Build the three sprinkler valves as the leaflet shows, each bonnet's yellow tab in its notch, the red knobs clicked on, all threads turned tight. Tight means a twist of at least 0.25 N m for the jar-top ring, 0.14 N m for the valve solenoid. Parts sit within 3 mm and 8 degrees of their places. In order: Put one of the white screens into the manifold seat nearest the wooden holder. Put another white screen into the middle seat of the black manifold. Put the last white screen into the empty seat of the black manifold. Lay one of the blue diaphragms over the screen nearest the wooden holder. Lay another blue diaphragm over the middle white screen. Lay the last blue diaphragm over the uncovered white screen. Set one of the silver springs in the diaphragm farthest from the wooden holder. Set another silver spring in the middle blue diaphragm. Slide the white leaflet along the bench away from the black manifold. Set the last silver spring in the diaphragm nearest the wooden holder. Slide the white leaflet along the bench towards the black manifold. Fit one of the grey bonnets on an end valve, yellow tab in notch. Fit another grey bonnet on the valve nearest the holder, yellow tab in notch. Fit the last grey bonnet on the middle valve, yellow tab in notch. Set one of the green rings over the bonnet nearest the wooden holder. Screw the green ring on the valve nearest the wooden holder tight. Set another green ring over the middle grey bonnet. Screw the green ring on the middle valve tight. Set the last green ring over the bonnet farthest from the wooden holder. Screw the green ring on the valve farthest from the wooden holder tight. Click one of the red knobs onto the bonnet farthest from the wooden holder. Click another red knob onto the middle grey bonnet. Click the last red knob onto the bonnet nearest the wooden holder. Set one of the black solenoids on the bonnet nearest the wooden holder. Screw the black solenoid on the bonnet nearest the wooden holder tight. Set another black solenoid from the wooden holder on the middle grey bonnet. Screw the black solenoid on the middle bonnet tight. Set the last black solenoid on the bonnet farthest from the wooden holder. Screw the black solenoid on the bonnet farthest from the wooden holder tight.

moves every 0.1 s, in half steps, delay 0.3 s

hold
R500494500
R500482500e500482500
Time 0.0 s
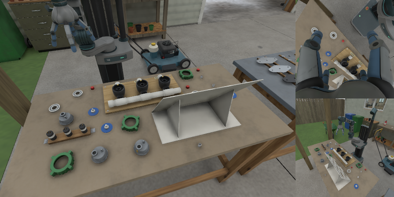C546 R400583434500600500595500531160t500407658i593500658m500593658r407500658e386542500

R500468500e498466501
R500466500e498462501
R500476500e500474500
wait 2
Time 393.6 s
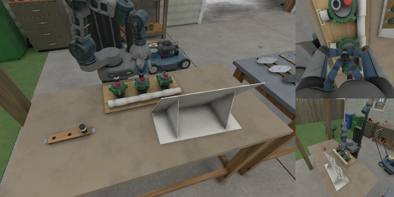C546 R484620421499600500436500423028t500477656i524500657m500524657r477500656e419538444

R443458437501482502500r498500500
R431480426501472502500
R427498424500464500500r499500500
R426512422498454501500
R428518421498446501500
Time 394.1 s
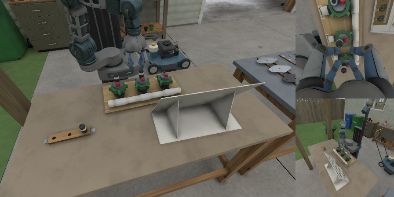C546 R477607413500600500442500419043t500469657i531500657m500531657r469500657e413536444

R429524422498442501500
R429528422498442501500
R427530424498442501500
R429534422500442500500
R430536424500442500500
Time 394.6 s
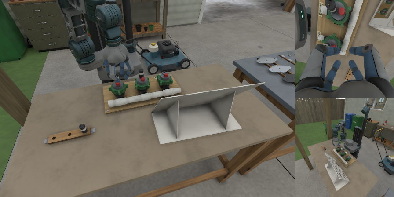C546 R457609392500600500482500402043t500469657i532500657m500531657r469500657e408536443

R433538425498442501500
R434540426498442501500
R433542425497442499500e491528451
R431546426497444499500
R434548431498448501500
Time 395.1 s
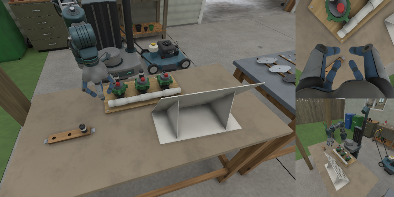C546 R438618371500600501536501407043t500469657i532500657m500531657r469500657e407539434

R446546437498456501500
R457542447498464501500
R469532465496474501500
R484524479496482501500
R494512492
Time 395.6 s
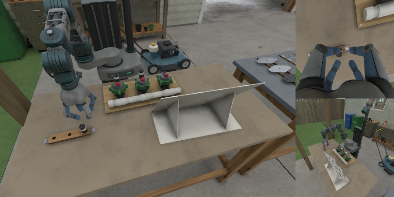C546 R421630352501600501576500435043t500469657i532500657m500531657r469500657e404547420

hold
R502500499500500500500
hold
hold
R501520502
